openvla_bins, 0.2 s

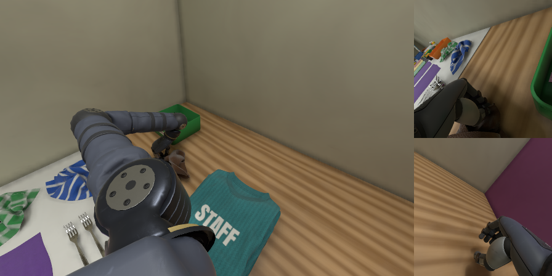R 476 523 162, 25 70 67, 91 -40 8, 28, tips 15 25 124, 21 69 126, 4 68 125, -13 69 122, -28 71 109. L -214 91 803, 5 77 64, 97 -20 16, 0, tips 16 -37 124, 22 -50 125, 2 -48 126, -13 -47 122, -28 -49 109. Base. Head 63 39. Camera 596, 0 -78 -63

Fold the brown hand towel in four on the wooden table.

128 128 128 128 128 128 75 128 128 128 128 128 128 128 128 128 128 128 128 128 128 128 129 123 124 129 130 129 0 128 128 128 128 128 128 128 128 128 128 128 128 128 128 128 128 128 128 128 128
